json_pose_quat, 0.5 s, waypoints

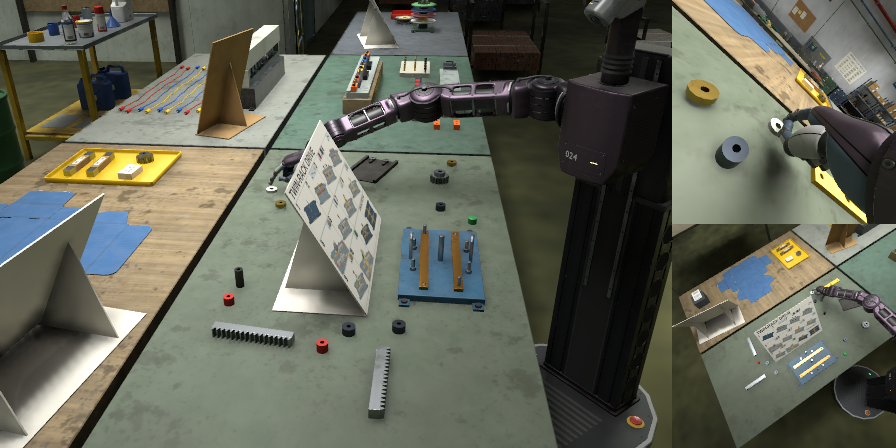R 588 -603 15, 15 -14 -98, 73 -66 21, 0, tips 28 66 79, 24 93 102, 5 33 54, -8 32 49, -18 32 46. Base. Camera 1381 830 739, -49 -74 -46, -83 56 -2
{"arm": {"position": [0.588, -0.603, 0.015], "rotation": [0.096, 0.909, 0.404, 0.042], "gripper": 0.000, "thumb": [0.028, 0.066, 0.079], "index": [0.024, 0.093, 0.102], "middle": [0.005, 0.033, 0.054], "ring": [-0.008, 0.032, 0.049], "little": [-0.018, 0.032, 0.046]}, "base": [0.000, 0.000, 0.000]}

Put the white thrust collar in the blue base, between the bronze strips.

{"arm": {"position": [0.586, -0.598, -0.003], "rotation": [0.096, 0.909, 0.404, 0.041], "gripper": 0.001, "thumb": [0.028, 0.067, 0.079], "middle": [0.004, 0.033, 0.054], "ring": [-0.008, 0.032, 0.050], "little": [-0.018, 0.032, 0.045]}, "base": [0.000, 0.000, 0.001]}
